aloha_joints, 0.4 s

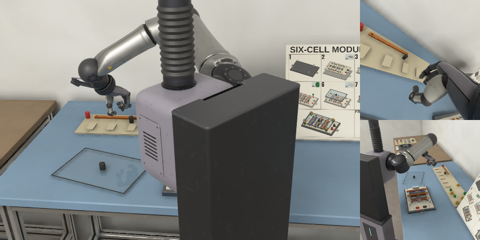R joints 116 23 50 93 91 90 -39, 520 -141 105, 0 1 -100, 17 -98 -1, 12, tips 14 22 91, 15 57 92, 5 36 62, -9 34 55. Torso joints 793. Base. Camera -556 503 694, 69 -57 -45, -65 -75 -5
[2.029, 0.404, 0.872, 1.621, 1.581, 1.570, -0.681, 0.15, 0.014, 0.022, 0.091, 0.015, 0.057, 0.092, 0.005, 0.036, 0.062, -0.009, 0.034, 0.055, 0.793, 0.000, 0.000, 0.000]

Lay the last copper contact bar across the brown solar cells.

[1.873, 0.398, 0.850, 1.128, 1.421, 1.214, -1.399, 0.15, 0.014, 0.022, 0.091, 0.015, 0.057, 0.091, 0.005, 0.037, 0.061, -0.009, 0.034, 0.055, 0.793, 0.000, 0.000, 0.000]
